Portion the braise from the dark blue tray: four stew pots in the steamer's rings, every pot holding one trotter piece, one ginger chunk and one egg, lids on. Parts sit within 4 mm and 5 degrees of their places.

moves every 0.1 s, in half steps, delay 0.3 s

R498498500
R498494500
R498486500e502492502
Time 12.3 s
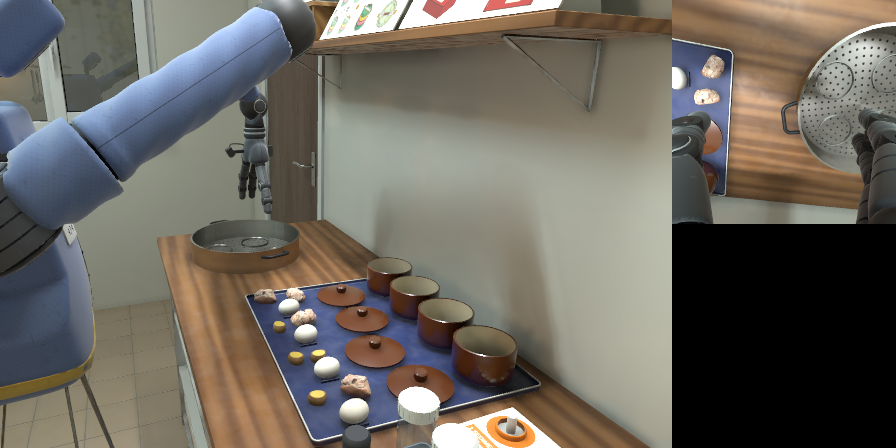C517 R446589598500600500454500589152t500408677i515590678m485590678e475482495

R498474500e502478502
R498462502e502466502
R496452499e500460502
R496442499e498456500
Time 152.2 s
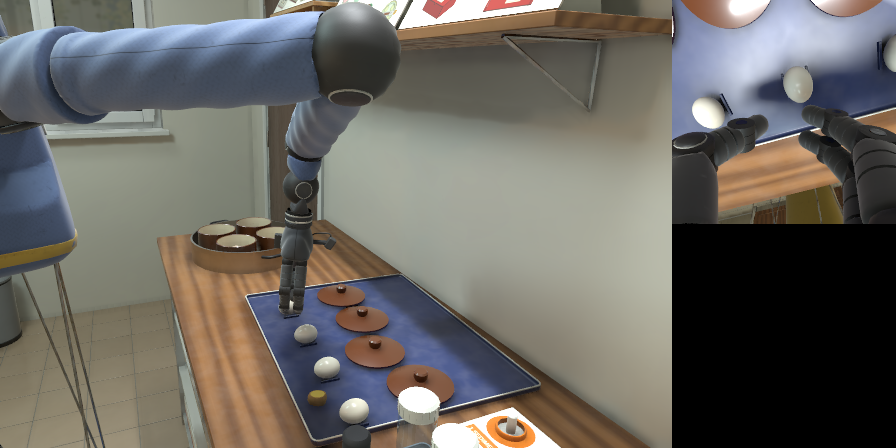C517 R479625506493600501499500400034t500471677i515528679m485528678e502495410

R520506392499492496500e434532382
R520506394499492496500
R520506394499492496500
R519506396499492496500
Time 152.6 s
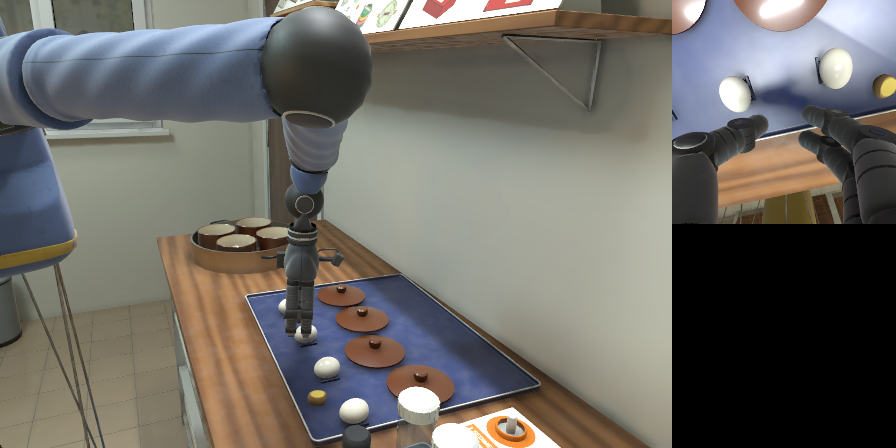C517 R484627483496600500505501400034t500471677i515528679m485528678e492500385

R517506409499494496500
R513504429499494496500
R506500460
hold
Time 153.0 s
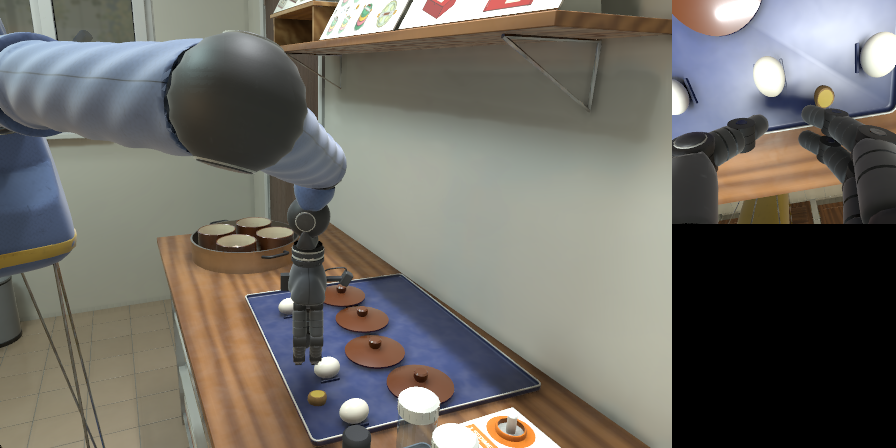C517 R489629461498600501511501401034t500471677i515528679m485528678e475508361

hold
hold
R505518497t500496500i500503500m500503500
R511538494
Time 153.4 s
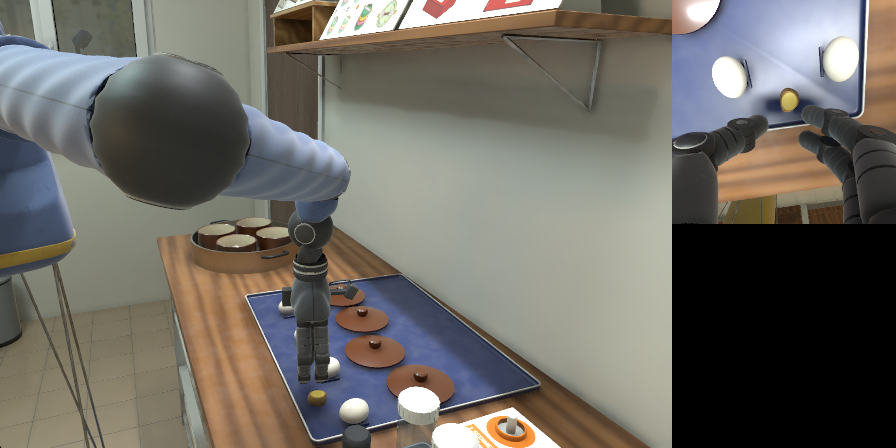C517 R491630451500600501514501401034t500471677i515528679m485528678e467512352

R511552494t500497500
R507552497
R502542498
R498528500
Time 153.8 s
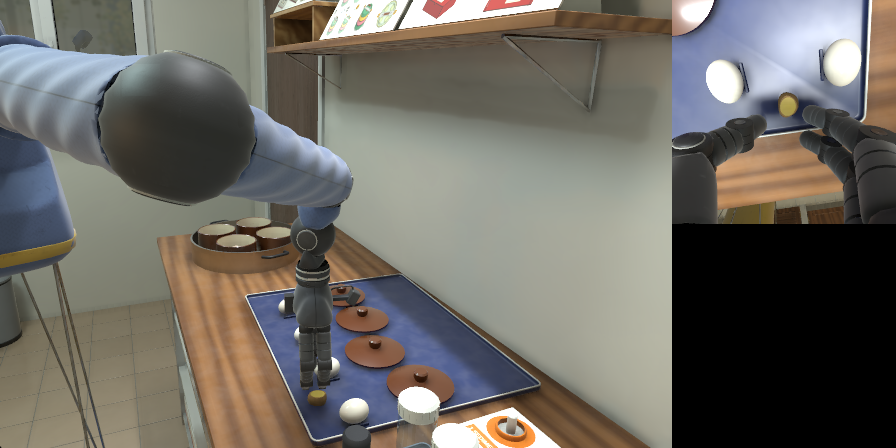C517 R492634450500600500514500401038t500469677i515530679m485530678e468512353

R496512499
hold
hold
Rt500504500i500495500m500495500
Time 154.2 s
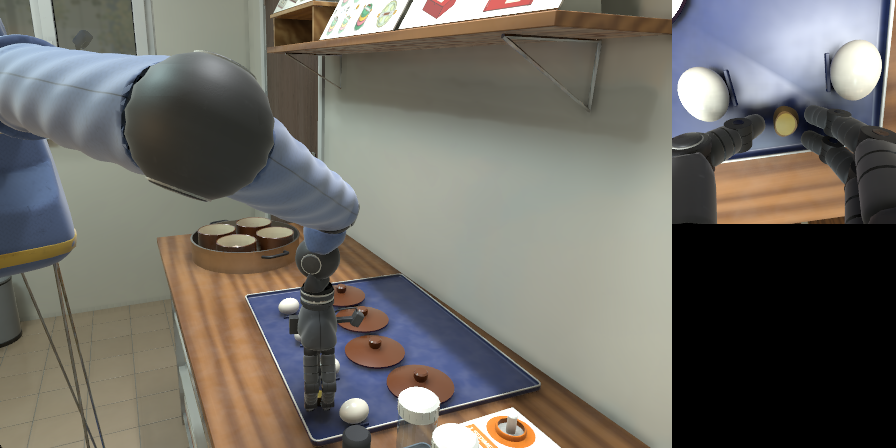C517 R494644450499600500514500401040t500468677i515531679m485531678e471511356

R498498502t500512500i500487500m500488500
Rt500512500m500488500
Rt500512500i500487500m500487500
Rt500502499i500498499m500498499
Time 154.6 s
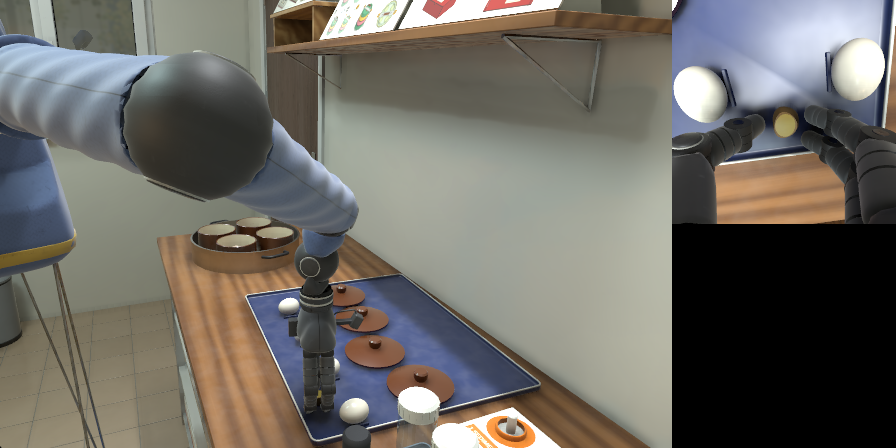C517 R493644450500600500514500401039t500468677i515531678m485530678e471512356

Rt500504498i500496498m500498499
Rt500507496i500493496m500497497
Rt500509497i500492497m500496498
R496494501t500509497i500491497m500495498
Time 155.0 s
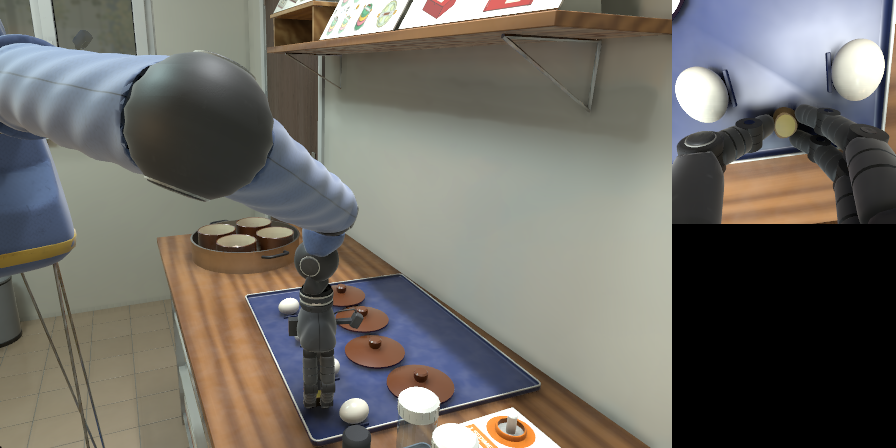C517 R493644450500600500514500401018t500479677i515521679m485517679e471511356

R496474501
R498448502
R497420504
R494402511500502500500
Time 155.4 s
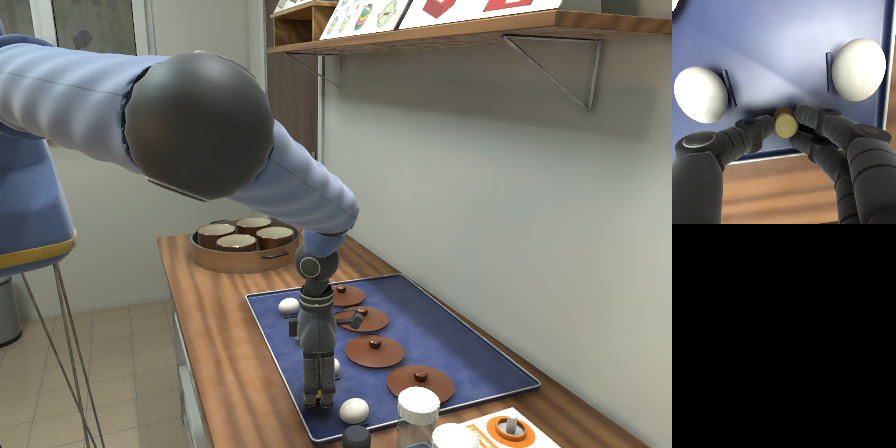C517 R493644450500600500514500401016t500480676i515521678m485517677e471512356

R484406536498512498500
R475422562496520497500
R465450589496526497500
R459474602497528495500
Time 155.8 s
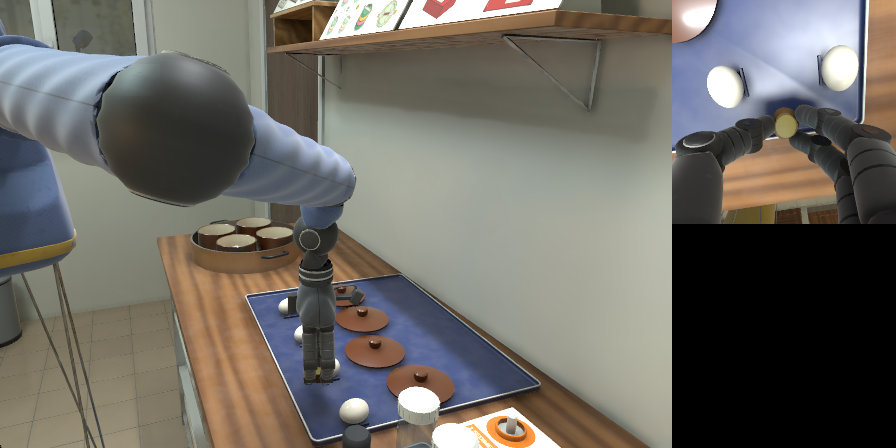C517 R493630451500600501513501401016t500480676i515521678m485517677e467512352

R456492605497528495500
R456496605499528496500
R456496603499528496500
R454494603499528496500
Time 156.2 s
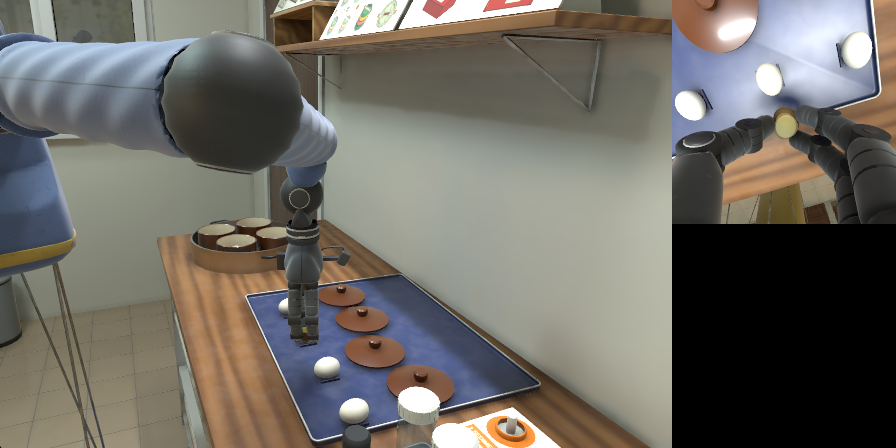C517 R487619467503600499496499400016t500480676i515521678m485517677e479506366

R454494605499528496500
R456496605501526496500
R456496603501526496500
R456496603499528496500e538488645
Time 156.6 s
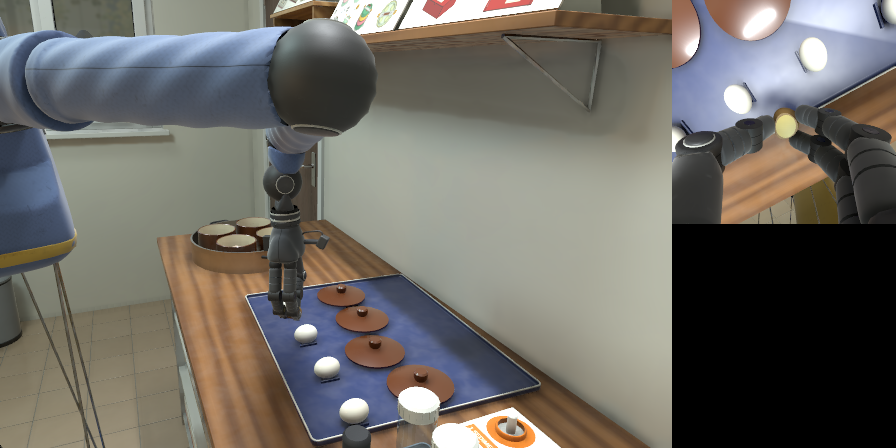C517 R479618489506600496475498403016t500480676i515521678m485517677e497502394

R456496603499528496500e529486649
R456496603499528494500e519492645
R454498603499528494500e509500643
R456496603499528496500e500500639
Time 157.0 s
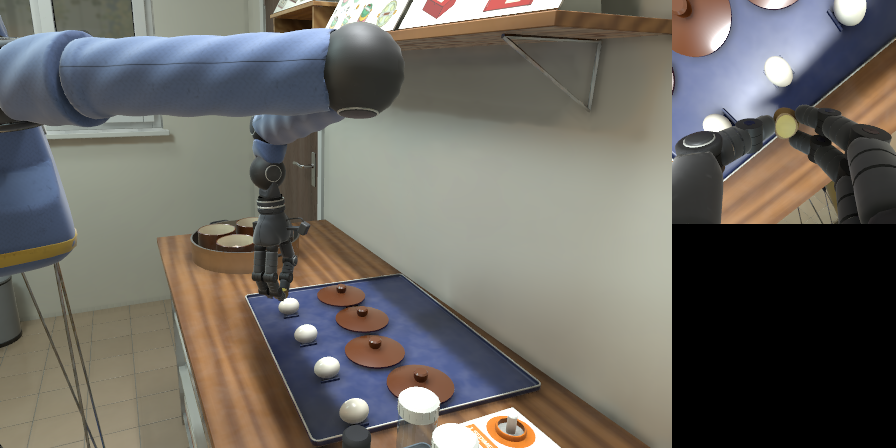C517 R470618511509599494456498410016t500480676i515521678m485517677e507499427

R459494600501526496500e492500629
R460496596501524496500e484484627
R461498592501524496500e476464626
R460496596499526496500e470460627
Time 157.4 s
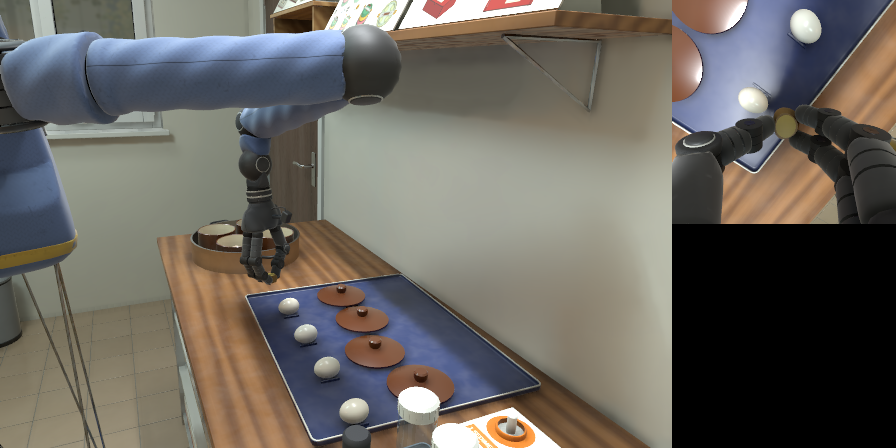C517 R461618533511599491439499421016t500480676i515521678m485517677e509497460

R460494596499526496500e460454626
R459496598501526496500e455462619
R459494598501526494500e447456618
R459496598501526496500e440450614
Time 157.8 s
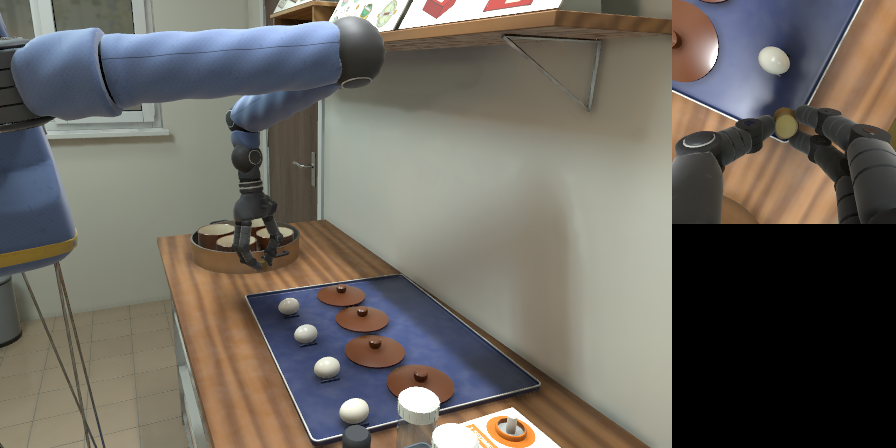C517 R454618553512599488425501434016t500480676i515521678m485517677e504491488

R459496598499526496500e434456613
R459496602499526496500e435480605
R458496604501526494500e428478602
R458496604501528494500e427482595
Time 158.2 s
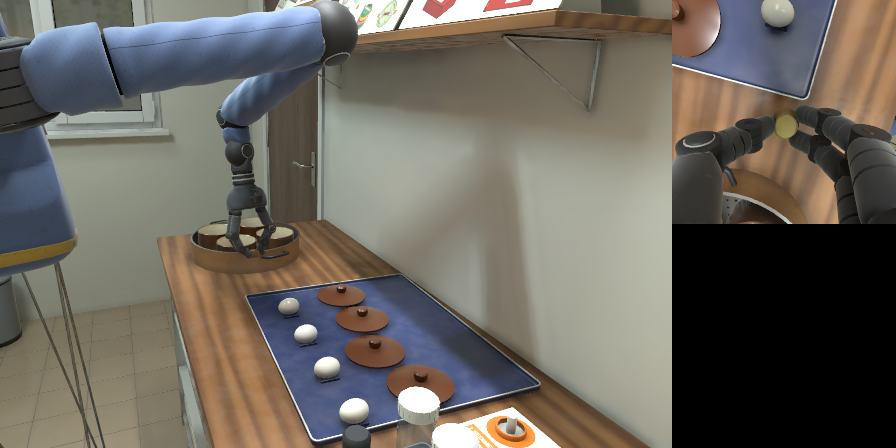C517 R446618574513598484414503450016t500480676i515521678m485517677e493481515

R456496603501528494500e433504588
R456496603501528496500e434520584
R459506598501524496500e421506586
R463524590501516496500e420510581
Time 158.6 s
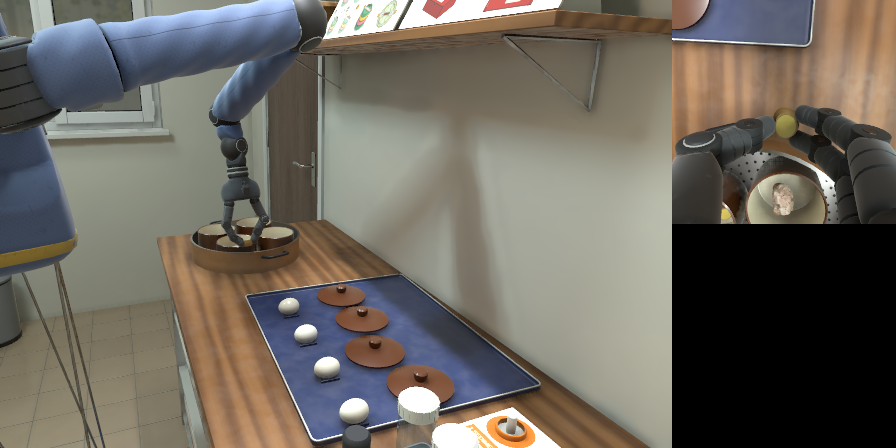C517 R437617595513597481406506468016t500480676i515521678m485517677e477475537

R469542569
R483556535502502498500
R494556509
R500542498
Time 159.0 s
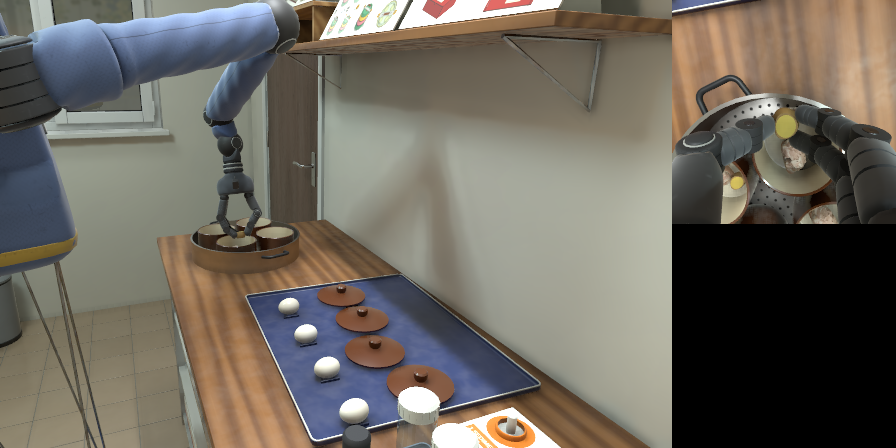C517 R429619616512597477402508484016t500480676i515521678m485517677e461477555

R501522496
R498506498
hold
hold
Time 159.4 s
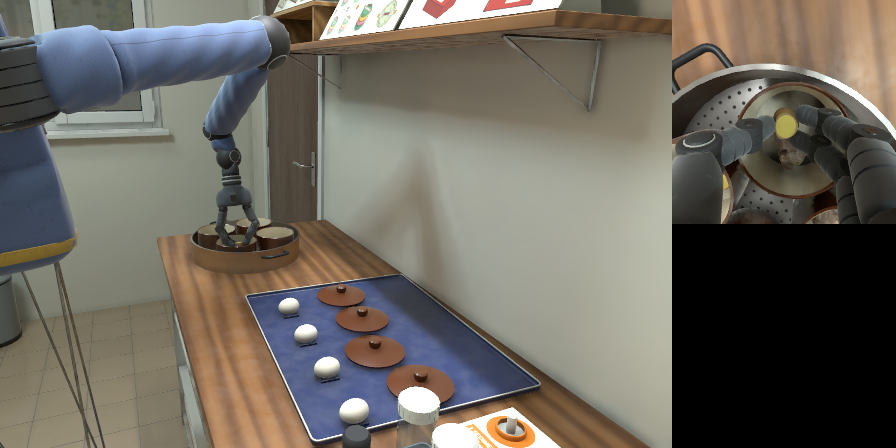C517 R427631621512597478401509486016t500480676i515521678m485517677e458486561

hold
Rt500504499i500495499m500498500
Rt500501500i500499500m500499500
Rt500499500i500501500m500501500
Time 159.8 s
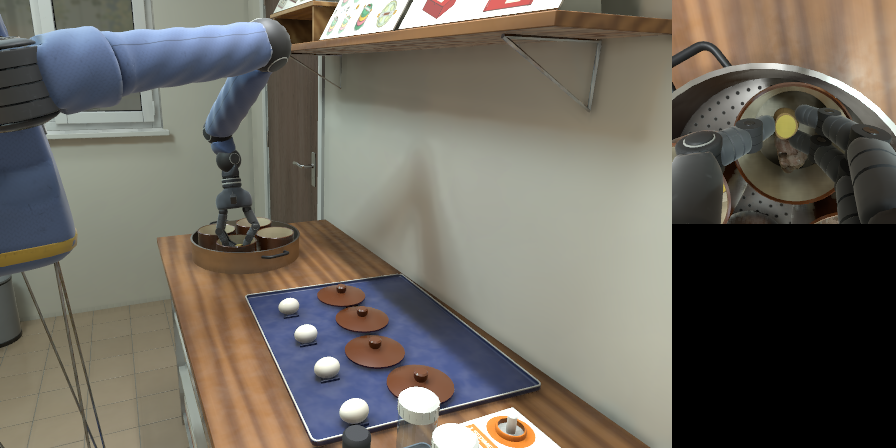C517 R427632621512597478401509485016t500480676i515521678m485517677e458486561

Rt500497500i500503500m500503500
Rt500496500i500504500m500504500
Rm500504500
Rt500497500m500504500
Rm500504501
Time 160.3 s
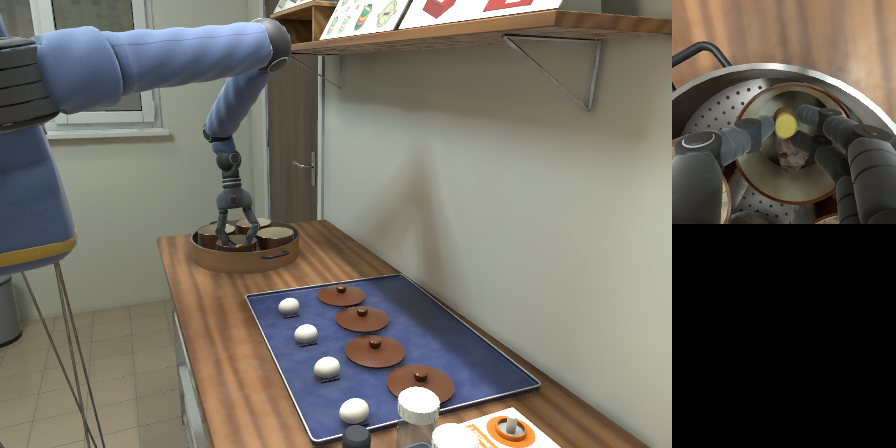C517 R427632621512597478401509485020t500478676i515523678m485518677e458486560

Rm500504501
Rt500499500
R498484500
R498454500
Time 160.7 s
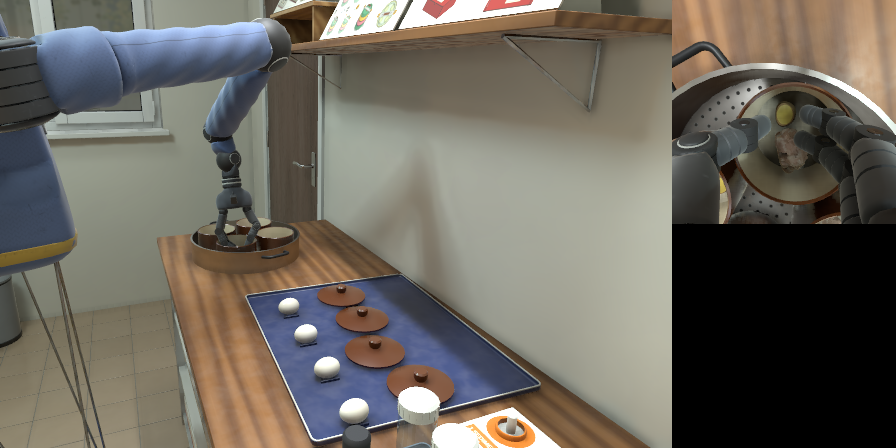C517 R427632621512597478401509485027t500474676i515526678m485523677e458486560

R504432489500506500500e510456482
R517432467502514500500e533456460
R530450443504524501500e558472438
R542478427506530499500e573492425
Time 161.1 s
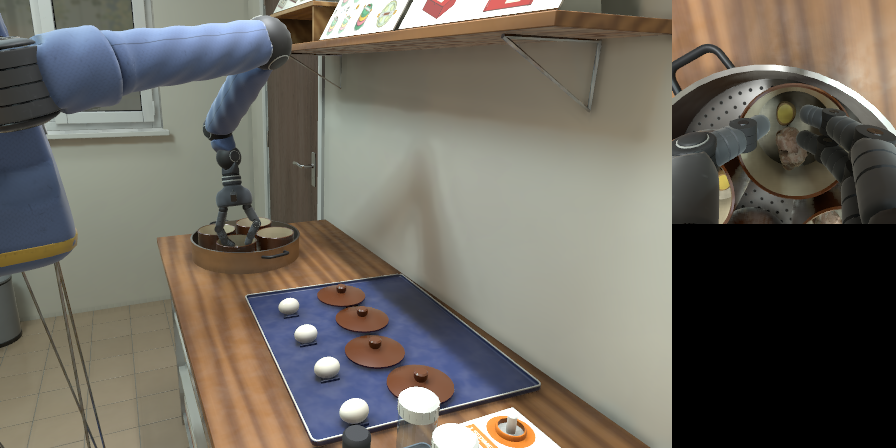C517 R427628621512597478401509485029t500473676i515526678m485525678e458484560

R547496420506534499500e579504416
R548502418506536499500e577510412
R546502418506536499500e572512411
R544504417506536499500e571512404
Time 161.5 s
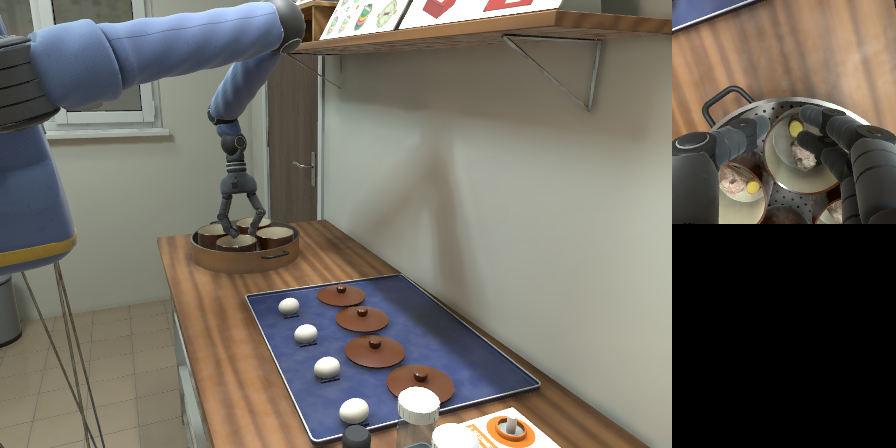C517 R433618611509598480400510501029t500473676i515526678m485525678e469476547

R544506417508536500500e565514401
R546508418508536500500e562514396
R548510418506536499500
R547510420506536499500
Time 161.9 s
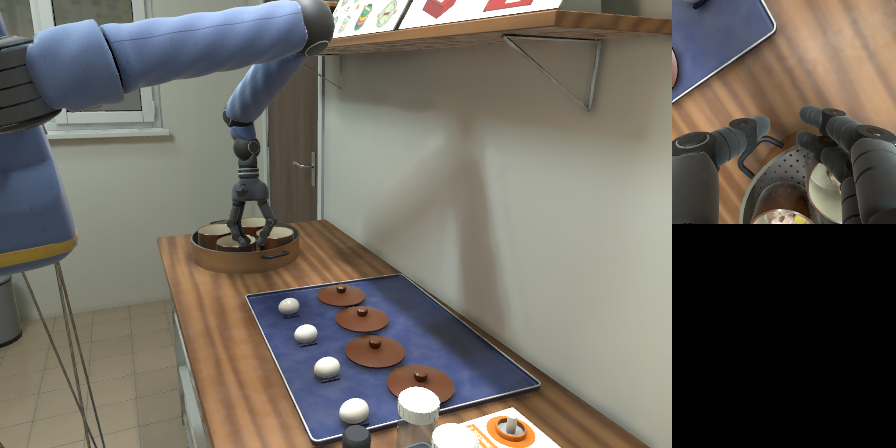C517 R444619593505599484404510527029t500473676i515526678m485525678e485477528

R545512419506536499500
R543514419506534499500e543516388
R543514419508534500500e535514389
R545514419508536500500
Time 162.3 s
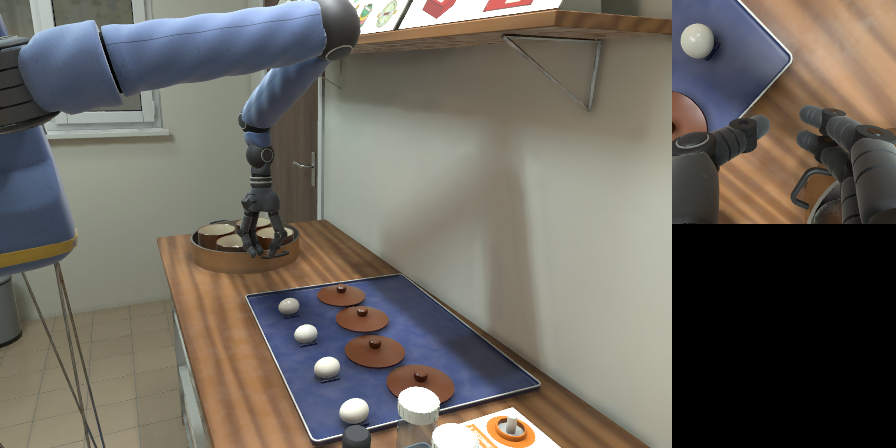C517 R454621576502599488415508552029t500473676i515526678m485525678e497480506

R546514418506536499500
R545514419507536497500
R542514425507534497500
R534514434506528499500e512538390
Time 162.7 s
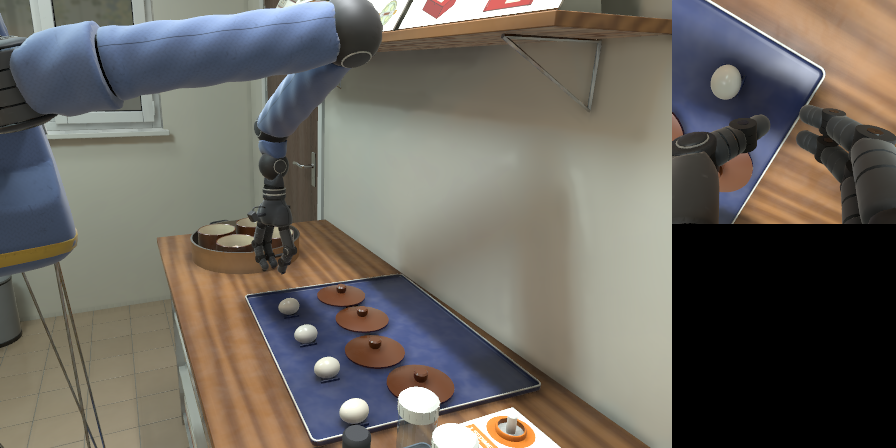C517 R464625559500600494431504572029t500473676i515526678m485525678e505484482

R524510452504520499500e508546412
R511504476e504534452
R501498494500504500500e502514482
hold
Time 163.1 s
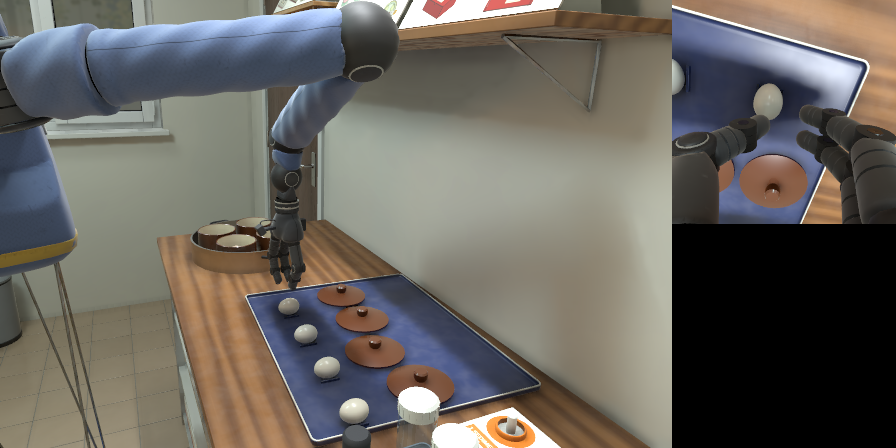C517 R473628543500600499450500587029t500473676i515526678m485525678e509490458

hold
hold
R493516494500502500500t500497500i500503500m500504500
R490538490500504500500t500488500i500511500m500512500
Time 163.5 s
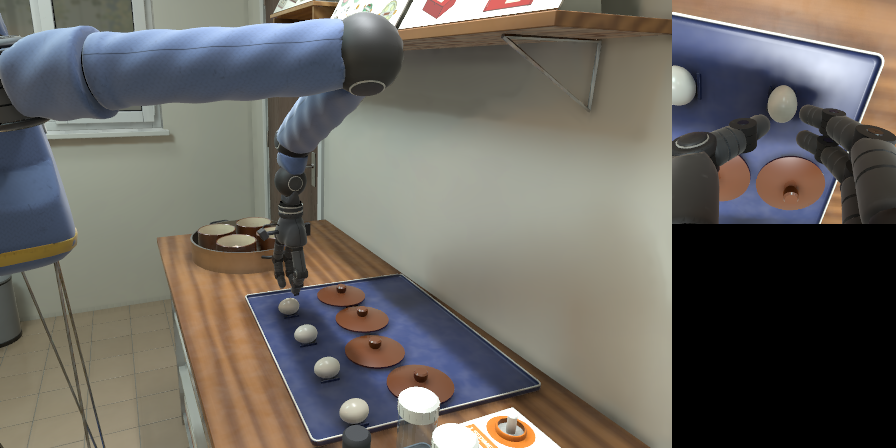C517 R475629540500600500455500589029t500473676i515526678m485525678e509493452

R490552490500506498500t500488500i500512500m500512500
R491552492
R495542497500502500500t500496500e501528504
R496530499500502500500e501516506
